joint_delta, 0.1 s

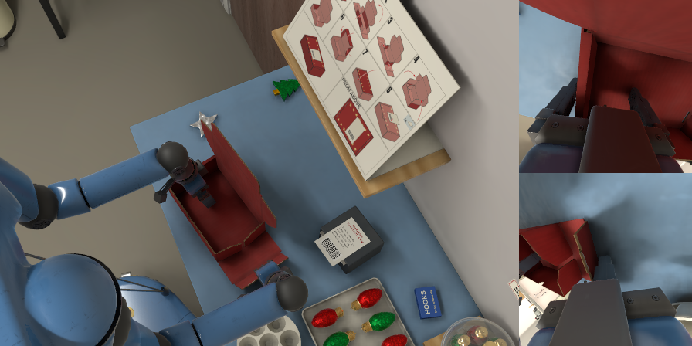R joints 18 -4 90 29 -90 -9, 404 -208 19, 9 49 -87, -15 -86 -49, 0. L joints -19 1 88 0 -79 10, 452 85 15, 17 -5 -98, -17 -99 2, 93. Torso joints 775. Base. Camera 148 -522 1479, 28 32 -90, 71 -70 -3

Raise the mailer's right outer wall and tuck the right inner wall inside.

R472496540502482542536 L492503473483521510501 T499 B500500500
